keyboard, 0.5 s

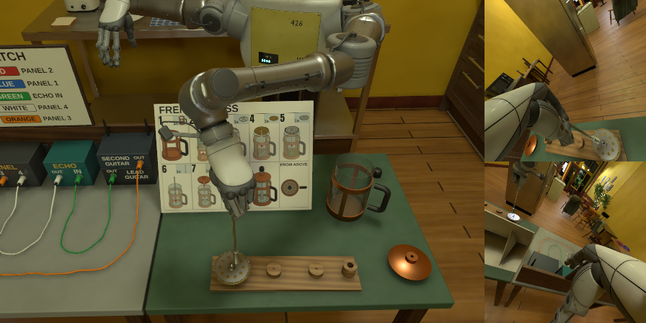R -346 478 1008, 0 100 0, -30 0 -95, 104, tips 9 -10 133, 25 112 135, 7 113 135, -11 113 131. L -27 569 485, 7 100 0, -47 3 88, 0, tips 18 -42 122, 20 -57 123, 7 -49 68, -11 -47 60. Base. Camera 803, -1 67 74, 100 2 0

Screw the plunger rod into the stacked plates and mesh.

L> a7 s1
